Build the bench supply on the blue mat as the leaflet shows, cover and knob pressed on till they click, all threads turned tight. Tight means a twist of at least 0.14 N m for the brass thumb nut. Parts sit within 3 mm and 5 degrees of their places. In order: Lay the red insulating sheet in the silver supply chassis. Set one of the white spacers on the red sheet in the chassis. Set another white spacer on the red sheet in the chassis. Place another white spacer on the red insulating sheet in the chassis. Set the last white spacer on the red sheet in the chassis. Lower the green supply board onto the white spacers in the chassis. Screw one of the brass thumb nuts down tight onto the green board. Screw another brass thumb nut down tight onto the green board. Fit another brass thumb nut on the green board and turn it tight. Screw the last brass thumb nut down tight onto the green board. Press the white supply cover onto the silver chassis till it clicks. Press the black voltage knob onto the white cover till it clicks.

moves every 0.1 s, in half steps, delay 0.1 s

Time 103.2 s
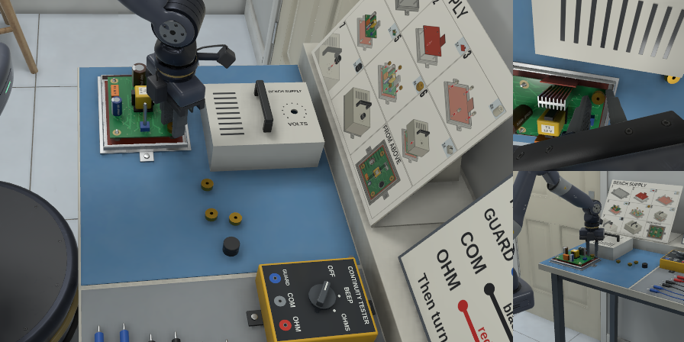C548 R491715460500600500568500426027e427602471

R498498499500384500500
R498498499500382500500
R498500499500392500473
R498500499500432500500
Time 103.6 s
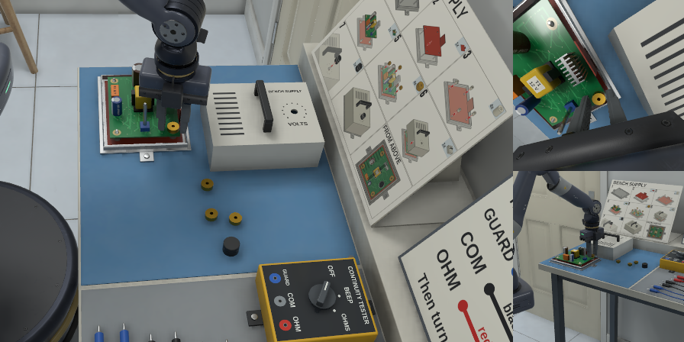C548 R491715460500600499600500504027e427602471

R498498499500478500500
R498498499500496500500
hold
hold
R498498499500542500500
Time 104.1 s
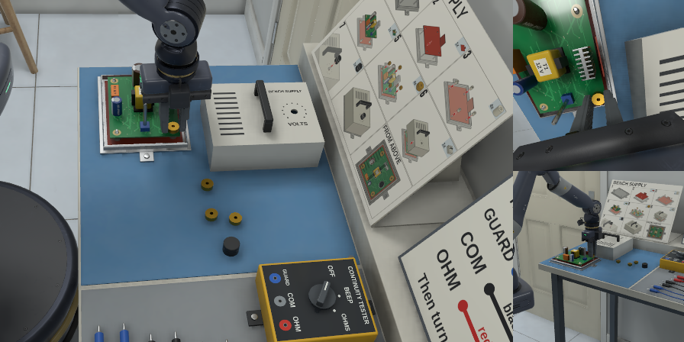C548 R492715460500600499597500523020e427602471

R498498499500578500500
R498498499500558500500
R498498499501520498500
hold
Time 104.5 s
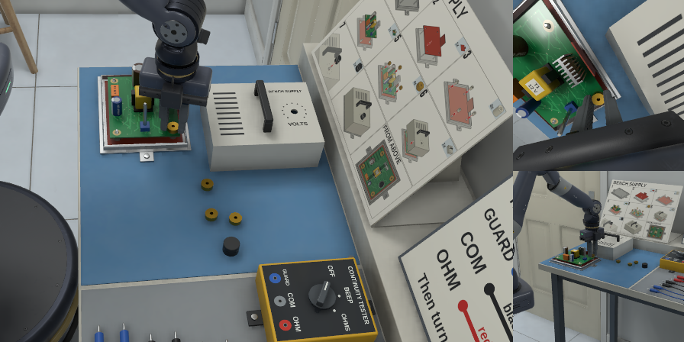C548 R492715460499600499599500487019e427602471

hold
R498498499500528500500
R498498499500550500500
R498498499500536500500
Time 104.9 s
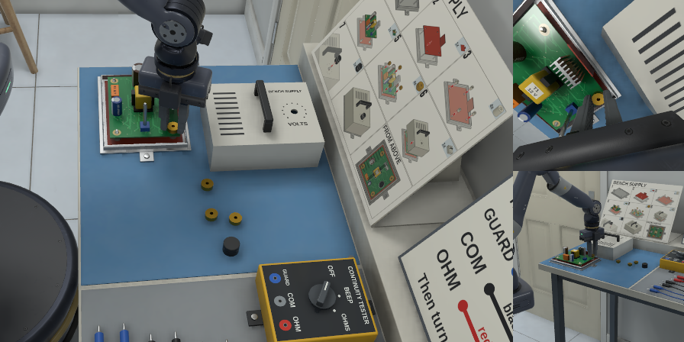C548 R491715460500600500597500477019e427602471

R498498499500516500500
hold
hold
R498498499500502500510
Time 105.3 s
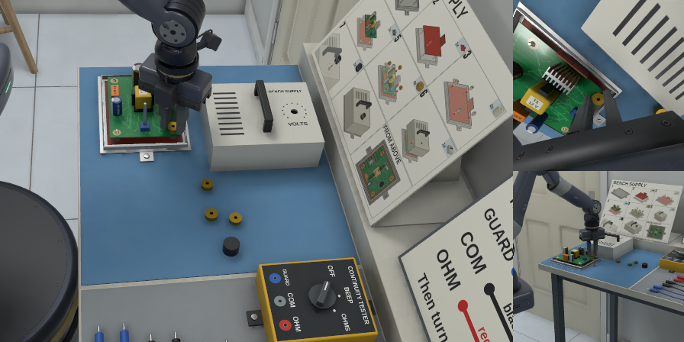C548 R491715460500600499593500462019e427602471

hold
hold
hold
hold
hold
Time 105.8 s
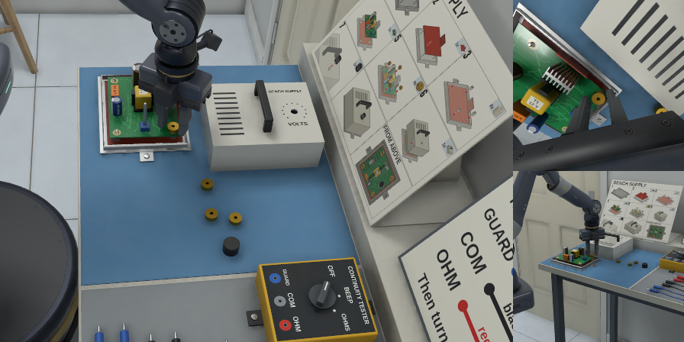C548 R491715460500600499592500461029e427602471

R500484496500490500500
R504468491500474500500
R508462484500446500500
R512468479500422500500
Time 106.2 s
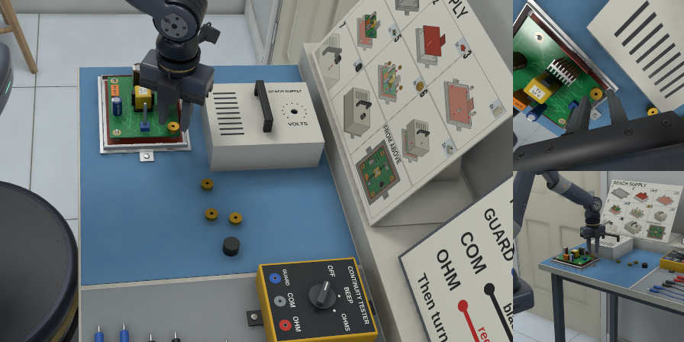C548 R492711459500600499597500475029e425601471

R515472471501408498500
R516474468501404498500
R519478467500404500500
R519484467500402500500
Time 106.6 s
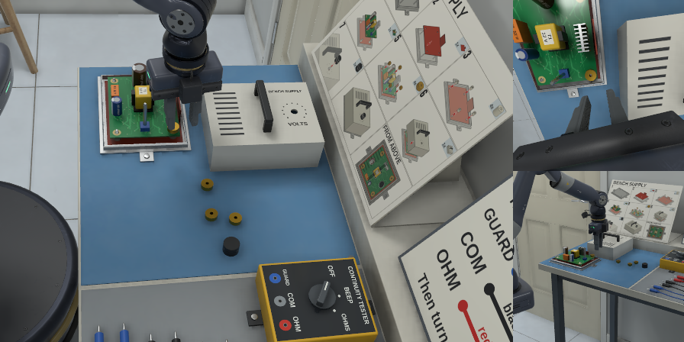C548 R496705453501600500591499542029e425601469

R522490465500402500500
R522494463498402499500
R521498461498402499500
R521498461500402500503
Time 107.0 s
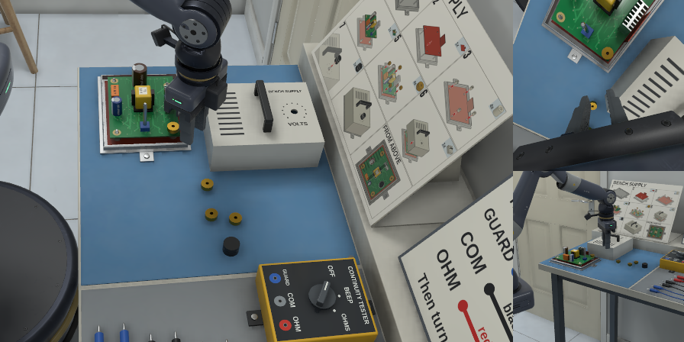C548 R501703445500600500538500592029e428604465

R522500463500402500500
R522504465499404497500
R518516468499412497500
R515528471498426499500
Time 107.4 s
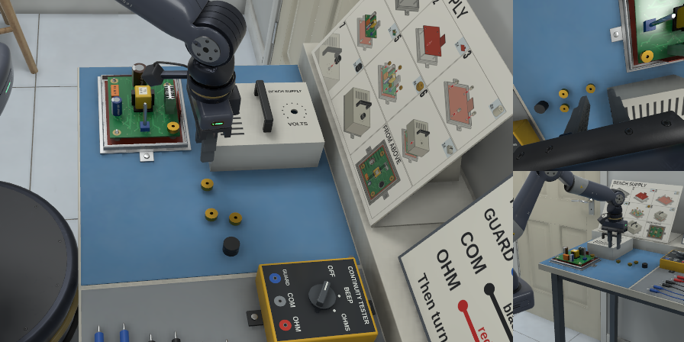C548 R506704437500600500467500594032e432608461

R511542483500458500500
R505550491500484500500
R500532496
R498510499
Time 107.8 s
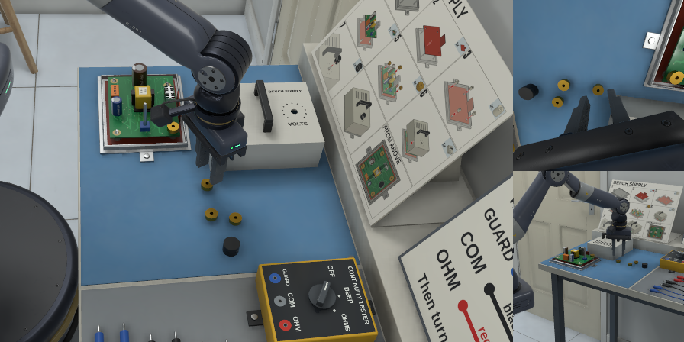C548 R508714434500600501443499582032e438613458

hold
hold
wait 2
R498516499
R498532499
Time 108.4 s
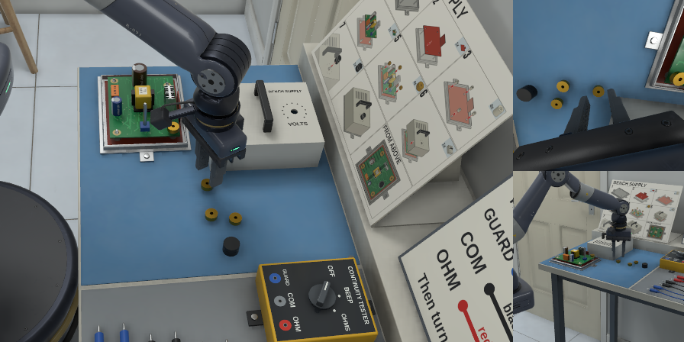C548 R508714434500600500443500582032e438613458

R498536499498502499500
R498526499
R497514501
hold
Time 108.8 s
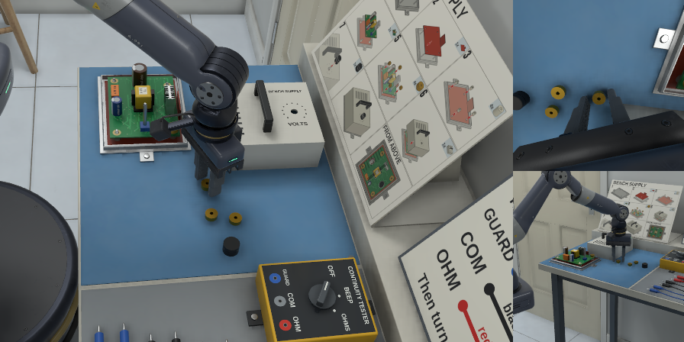C548 R508721434500600500444500583032e440615457

hold
R498498499500500500468
hold
hold
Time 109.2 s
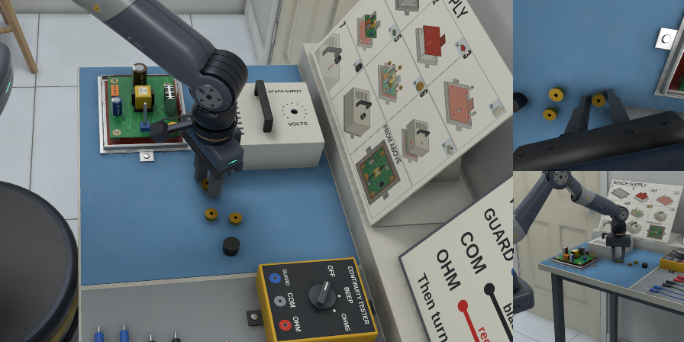C548 R508721434500600500444500583027e441616457

hold
hold
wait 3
R492478504501490498500
R484458509501476498500
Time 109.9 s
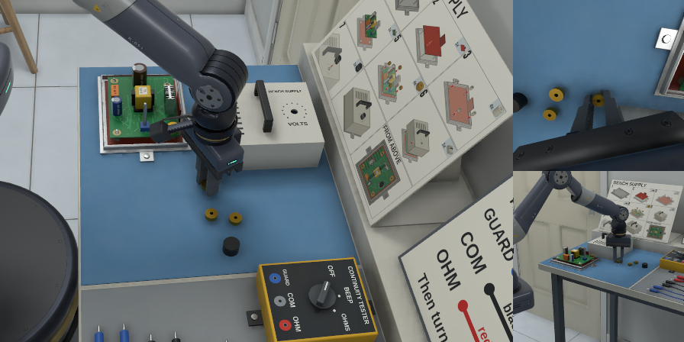C548 R508721434500600500444500583019e441616457

R465448519500450500500
R446452529499426502500
R431454536500410500500
R423462540500404500500
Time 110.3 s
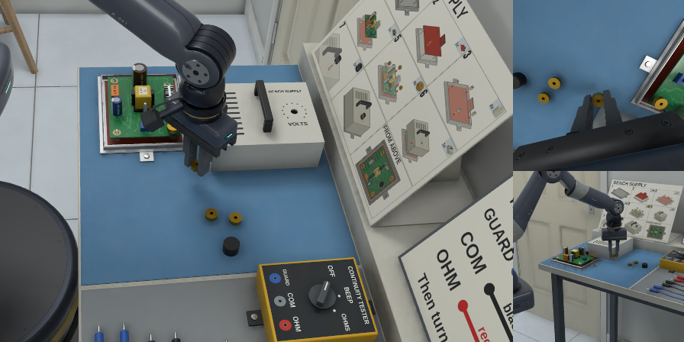C548 R501712438500600500419501558019e432608461

R423476541500402500500
R425488540500400500500
R426496538500402500500
R425502540498402499500
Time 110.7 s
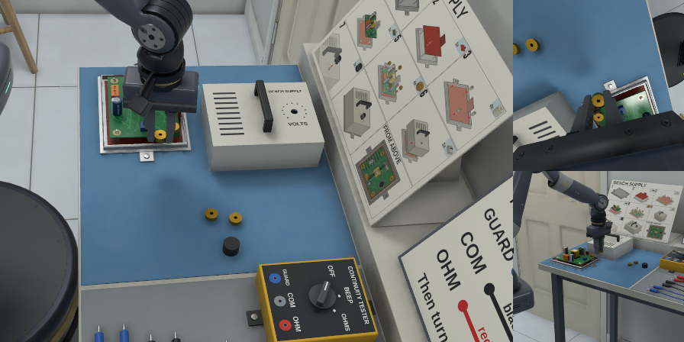C548 R485706446501600500401501489019e418598466

R428510537498406499500
R434518535499408502500
R447526527499422502500
R463530520500442500500
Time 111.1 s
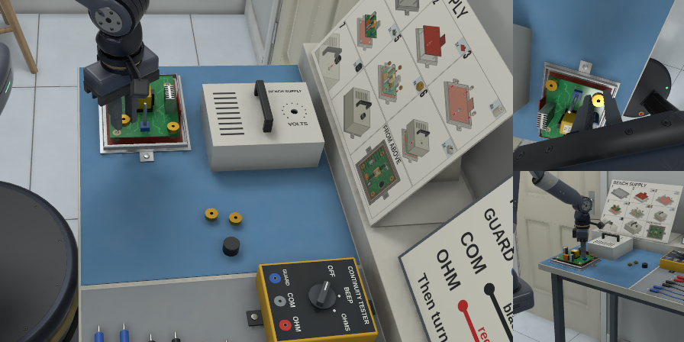C548 R470708455501600500433500426019e408593471

R479520511502468501500
hold
R498500499500498500500
hold
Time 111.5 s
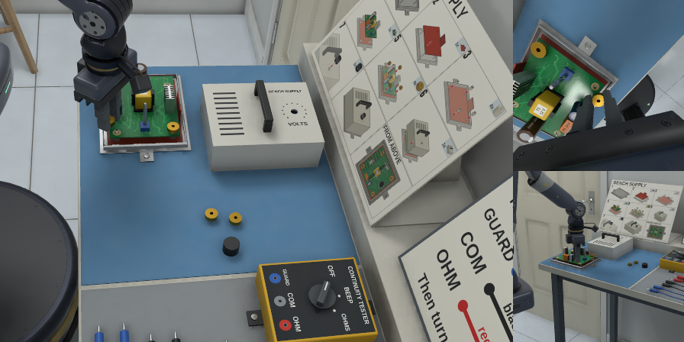C548 R464713458500600500456500410019e407593471

hold
R503500497
R508502496
R510502495
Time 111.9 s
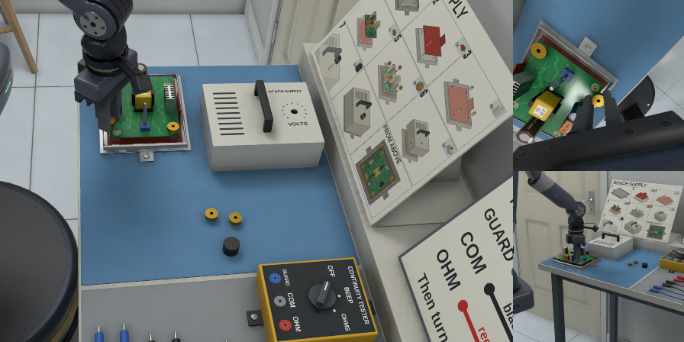C548 R465713457500600500456500410019e407593471

R510502495
R508502496
R508504496
R505506498
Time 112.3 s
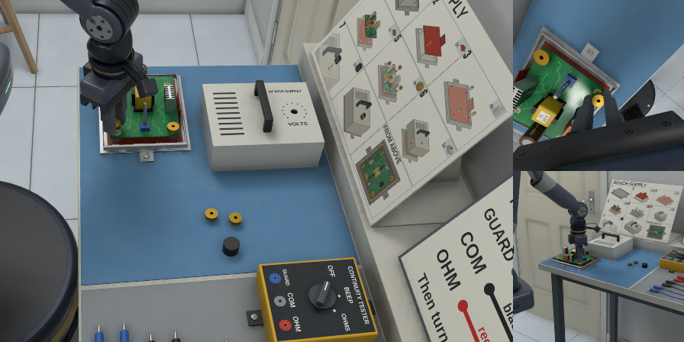C548 R467714456500600500456500410019e410594471

R503508499
R500510500
R500510500
R498498499
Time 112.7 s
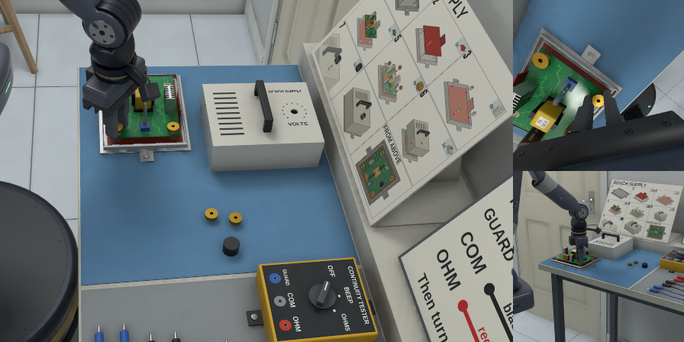C548 R468715456500600500456500410019e411595470

hold
hold
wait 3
R498498499500550500500
R498500499500600500500
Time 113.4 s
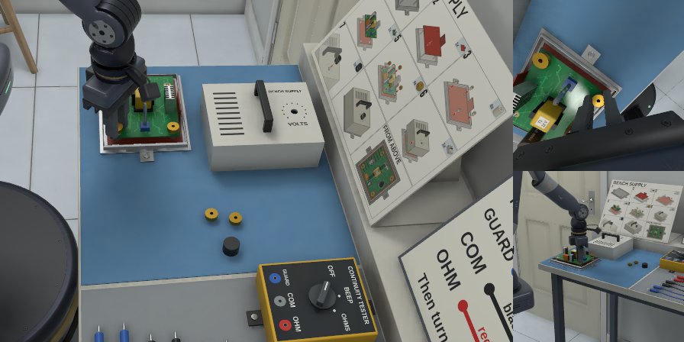C548 R468715456500600500451500413019e411595470

R498498499500616500500
R498498499500620500500
R498498499499620502500
R498498499499618502500
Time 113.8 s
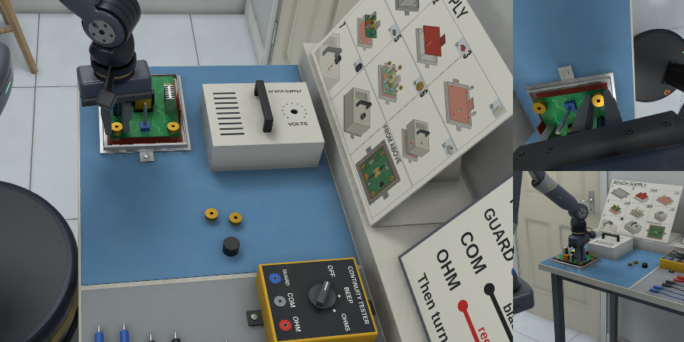C548 R468715456501600499402500481019e411595470

R498498499500620500500
R498498499500618500500
R498498499500618500500
R498498499500620500500
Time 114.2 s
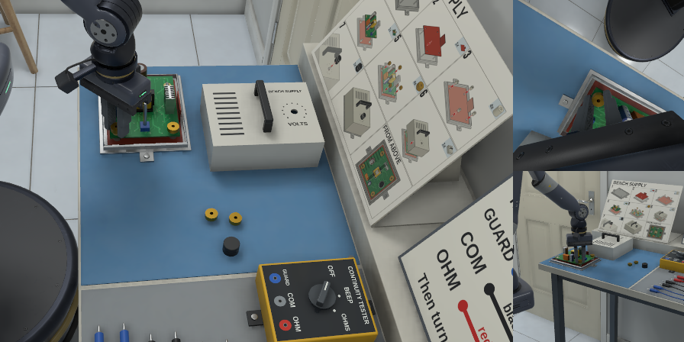C548 R468715456500600499424500565019e411595471

R498498499500620500500
R498498499500620500500
R498498499500618500500
R498498499500620500500
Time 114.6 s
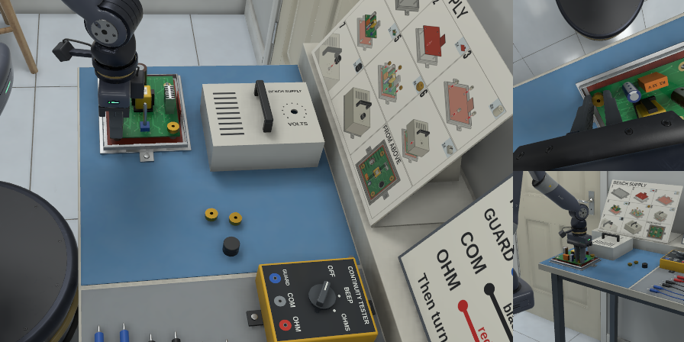C548 R468715456499600499503501600019e411595470

R498498499500620500500
R498498499500618500500
R498498499500618500500
R498498499500622500500
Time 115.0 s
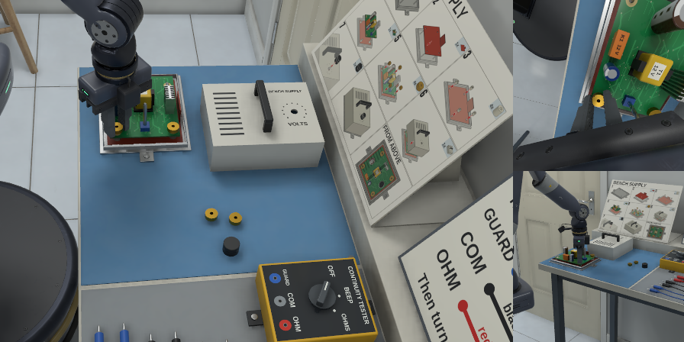C548 R468715456499600500580501560019e411595470

R498498499500622500500
R498498499500618500500
R498498499500618500500
R498498499500620500500
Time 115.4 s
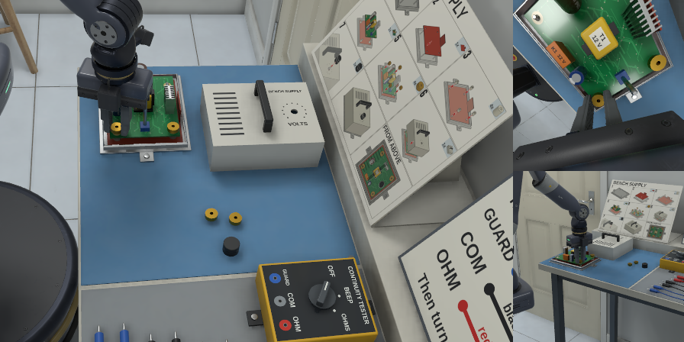C548 R468715456500600500597501474019e411595470

R498498499500620500500
R498498499500618500500
R498498499500622500500
R498498499500610500510
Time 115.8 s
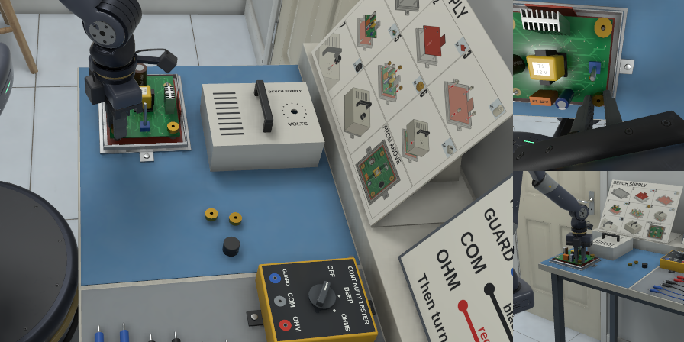C548 R468715456500600500540500408019e411595470

R498498499500570500508
hold
hold
R500500500500492500500
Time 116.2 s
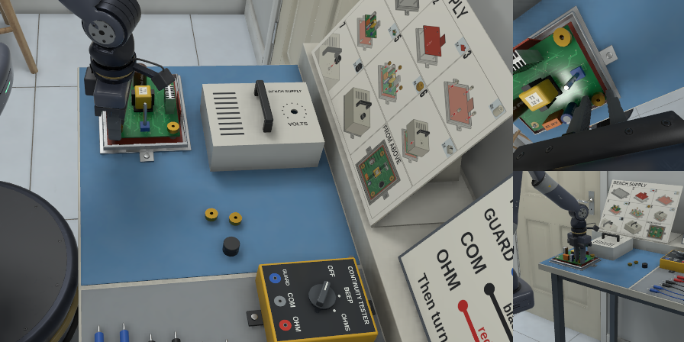C548 R468715456500600500499500400027e411595470

R500498500500450500500
R500498500500406500500
R498500499500384500500
R498500499500378500500
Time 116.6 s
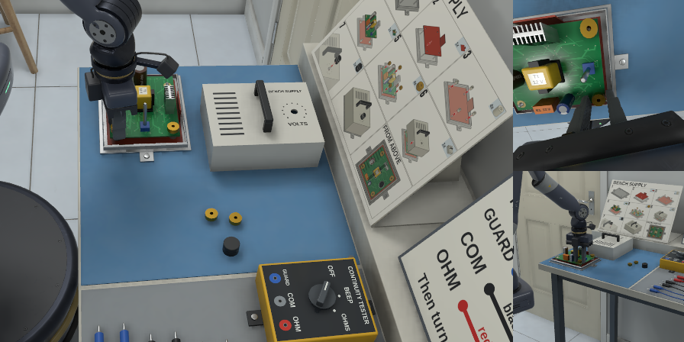C548 R468715456500600500544500410027e411595470

R498500499500378500500
R500498500500380500500
R500500500500380500500
R498500499502380501500
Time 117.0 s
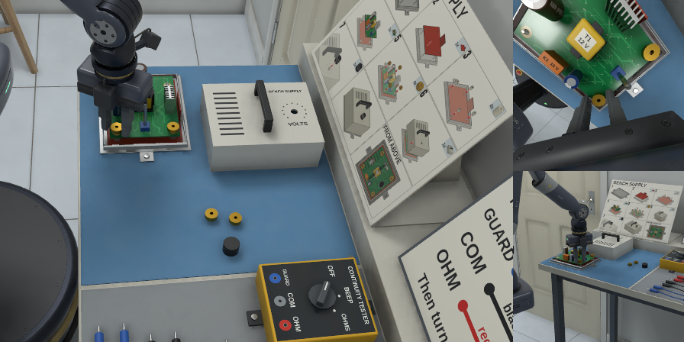C548 R468715456500600500598500479027e411595470

R498500499501382503500
R498498499500380500500
R498498499500382500500
R498500499500382500500
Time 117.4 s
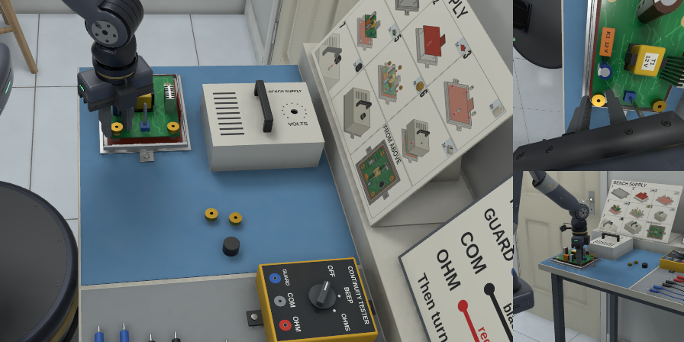C548 R468715456499600500577501564027e411595470

R500500500500382500500
R498500499500382500500
R499498497500380500500
R501498498500380500500
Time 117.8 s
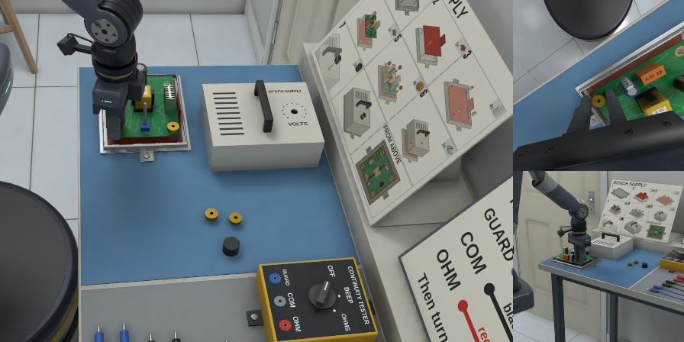C548 R468715456499600499499501600027e411595471

R500500500500380500500
R500500500500380500500
R498500499500382500500
R498498499500382500500
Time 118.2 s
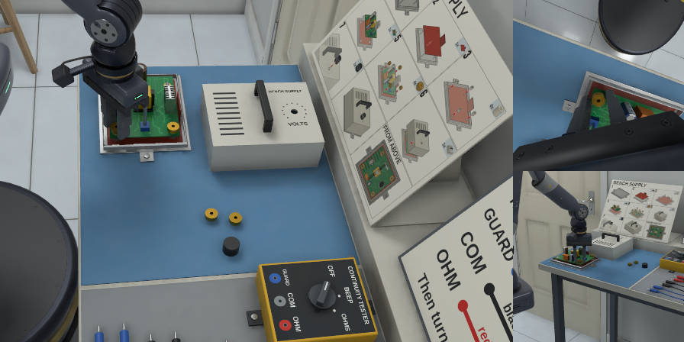C548 R468715456500600499420500560027e411595471

R500498500500382500500
R500500500500382500500
R500500500500382500500
R498500499500380500500
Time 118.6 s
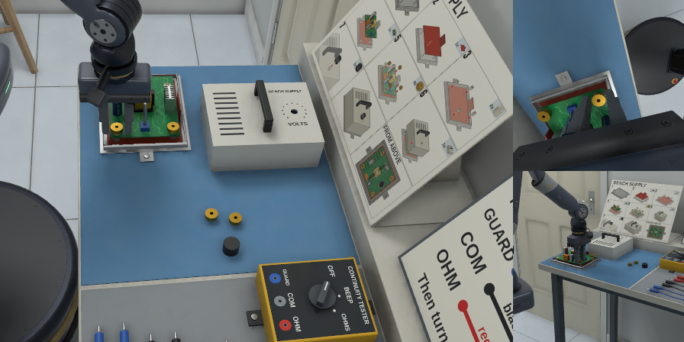C548 R468715456500600499403500476027e411595471

R498498499500380500500
R498498499500386500474
R500498500500432500500
R500500500
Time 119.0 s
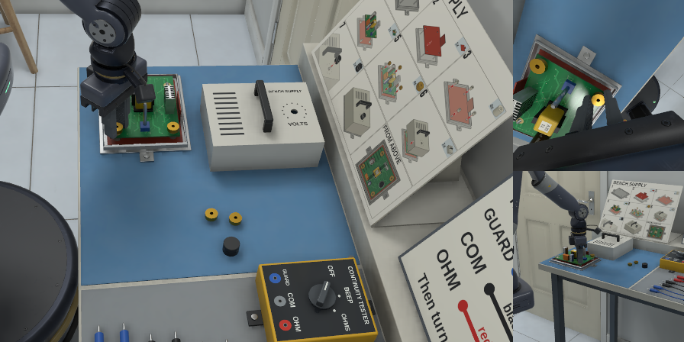C548 R468715456500600500452500412020e411595470

R500500500500496500500
hold
hold
R500500500500550500500
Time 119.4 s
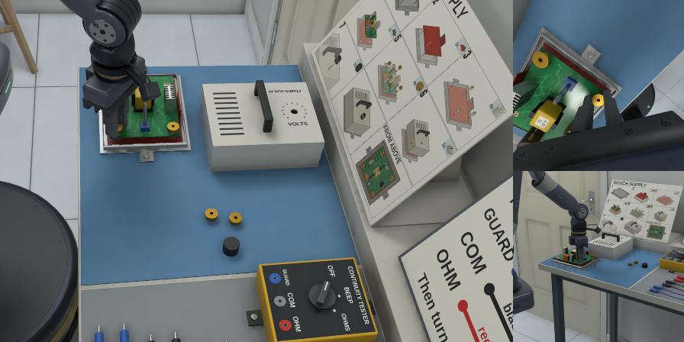C548 R468715456500600500456500410019e411595470

R498500499500600500500
R499500497500618500500
R499500497500618500500
R499500497500618500500
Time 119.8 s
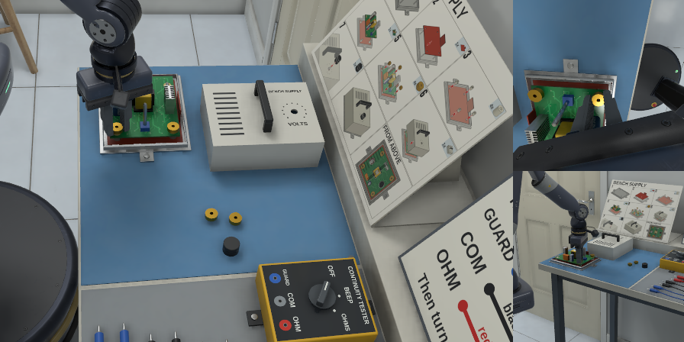C548 R468715456500600499404500471019e411595470

R499500497500618500500
R498500499498618499500
R498500499498620499500
R498500499500622500500
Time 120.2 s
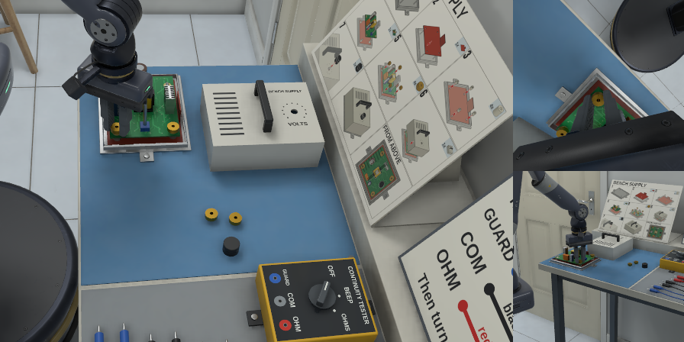C548 R468715456500600499417501556019e411595471

R498500499500620500500
R498500499500620500500
R498500499500622500500
R498500499500620500500
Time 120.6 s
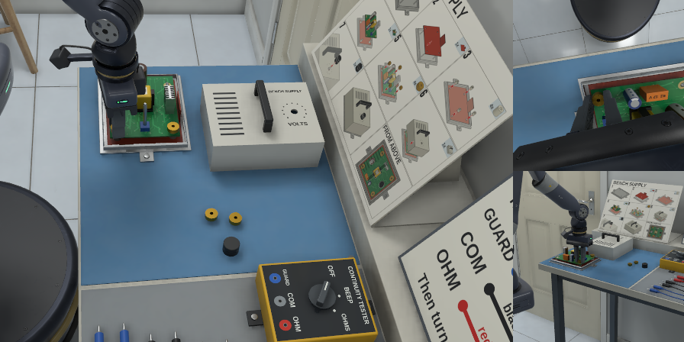C548 R468715456499600499481501598019e411595471

R498500499500620500500
R498500499500620500500
R498500499500620500500
R498500499500620500500
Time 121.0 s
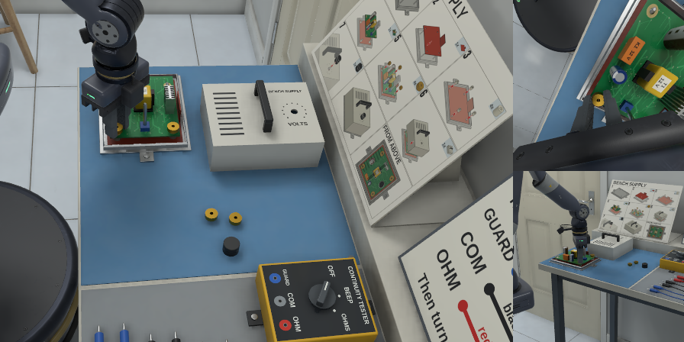C548 R468715456499600500565501576019e412595470

R498500499500620500500
R498500499500620500500
R498500499500620500500
R498500499500620500500
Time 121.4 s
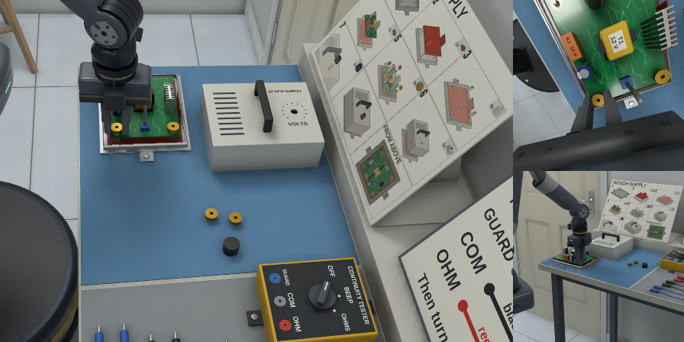C548 R468715456499600501600501497019e411595470

R498500499500622500500
R498500499500622500500
R500500500499618502500
R500500500499620502500
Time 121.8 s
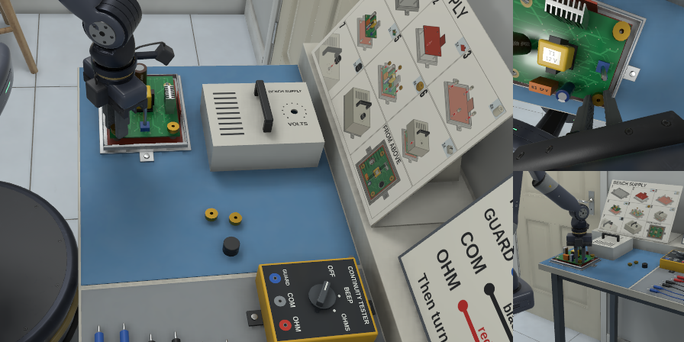C548 R468715456500600501559501419019e411595470

R500500500500612500510
R500500500500570500508
R498500499500524500500
hold
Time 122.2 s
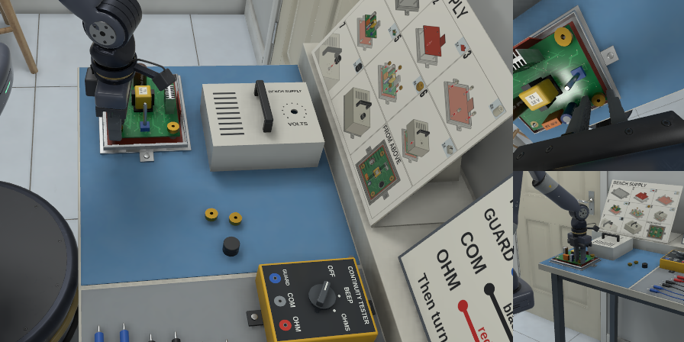C548 R468716456500600501499501400027e411595470

R498500499500492500500
R500500500500450500500
R500500500500404500500
R500498500500384500500
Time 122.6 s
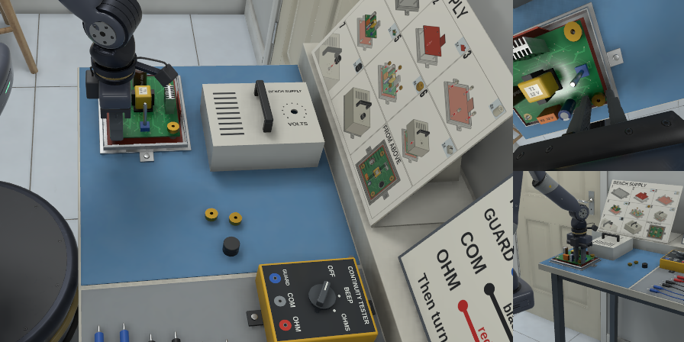C548 R468716456500600500523501403027e411595470

R498498499500380500500
R498500499500382500500
R498500499500382500500
R500500500502380501500
